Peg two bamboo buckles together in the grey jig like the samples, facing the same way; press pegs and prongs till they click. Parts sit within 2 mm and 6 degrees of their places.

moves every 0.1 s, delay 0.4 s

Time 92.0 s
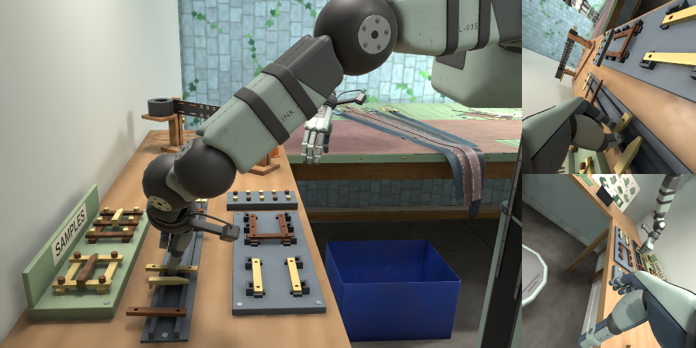C520 R535586514500600500461500408080t513490603i518589604m503590605r489590602e580503585 L466597406478598501496500400003t512473605i514452606m505463562r491466555e525511385

L503488500
L507487501
L518489503500499500500
L532492505500498500500
L544495506499497500500
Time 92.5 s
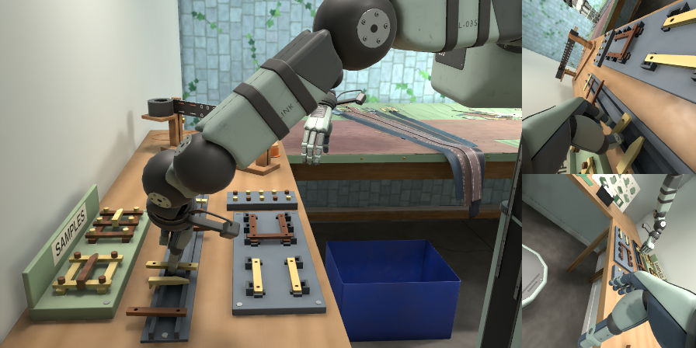C520 R535586514500600500461500408080t513490603i518589604m503590605r489590602e580503585 L466595406478598501496500400003t512474605i514452605m505463559r492466552e525509385

L551498506499496500500
L554500505500496499500
L552502505500496499500
L545504505500496499500
L536506504
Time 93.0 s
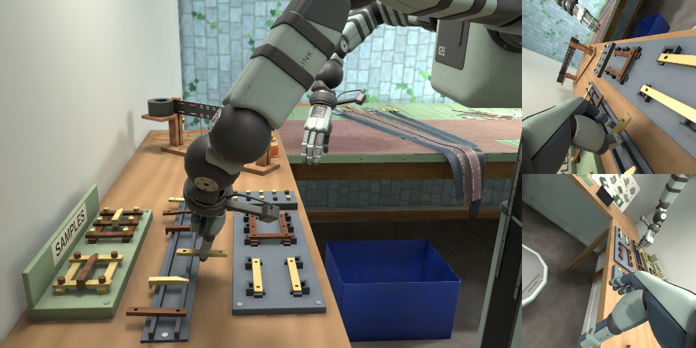C520 R535586514500600500461500408080t513490603i518589604m503590605r489590602e580503585 L480591408478597500500500400003t512474605i514452605m505463559r492466552e524493389

L525506502500499499500
L514505501
L506503500500499500500
L503501500
hold
